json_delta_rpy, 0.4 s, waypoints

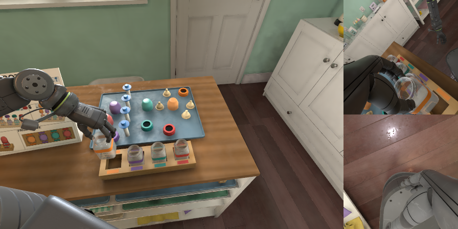R 181 -242 402, 47 68 -56, -40 -40 -83, 81, tips 13 -10 103, 18 89 104, 3 90 105, -11 90 102, -24 88 86. L 305 329 955, 0 0 -100, -31 95 0, 36, tips 13 -14 104, 20 -63 105, 5 -62 105, -9 -35 47, -18 -35 43. Base. Head 22 48. Camera 124 31 1366, 62 25 -74, 38 -93 0

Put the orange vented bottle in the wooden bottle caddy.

{"right": {"position": {"x": 0.1, "y": 0.1, "z": 0.0}, "thumb": {"thumb_x": -0.1, "thumb_y": 0.1, "thumb_z": 0.0}, "index": {"index_x": 0.0, "index_y": -0.1, "index_z": 0.0}}, "left": {"position": {"x": 1.5, "y": 0.5, "z": -58.8}, "grip": 0.27, "thumb": {"thumb_x": 0.5, "thumb_y": -19.1, "thumb_z": -3.9}, "index": {"index_x": -1.3, "index_y": 10.1, "index_z": -1.8}, "middle": {"middle_x": -0.2, "middle_y": 10.1, "middle_z": -2.8}, "ring": {"ring_x": -0.2, "ring_y": 0.2, "ring_z": 0.3}, "little": {"little_x": 0.4, "little_y": 0.4, "little_z": 0.3}}, "head": {"pan": 0.1, "tilt": 0.0}}
